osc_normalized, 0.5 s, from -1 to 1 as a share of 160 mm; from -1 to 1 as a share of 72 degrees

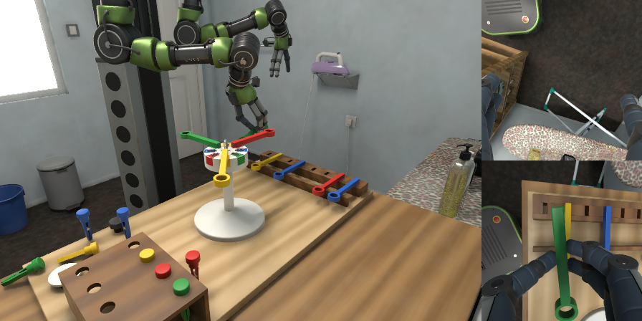R 369 -93 160, 30 21 -93, 92 -31 23, 6, tips 0 -12 144, 12 11 147, -12 11 147. L 329 382 260, 0 0 -100, 17 99 0, 126, tips 0 75 145, 12 -74 147, -12 -74 147. Base. Camera 655 -944 449, -34 85 -41, 93 36 -3

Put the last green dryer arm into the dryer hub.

[0.005, -0.777, 0.371, -0.316, -0.169, 0.336, 1.00, 0.000, 0.000, 0.000, 0.000, 0.000, 0.000, 0.000, 0.000, 0.000, -0.002, -0.003, 0.002, 0.000, 0.000, 0.000, -1.00, 0.000, 0.000, 0.000, 0.000, 0.000, 0.000, 0.000, 0.000, 0.000, 0.000, 0.000, 0.000]
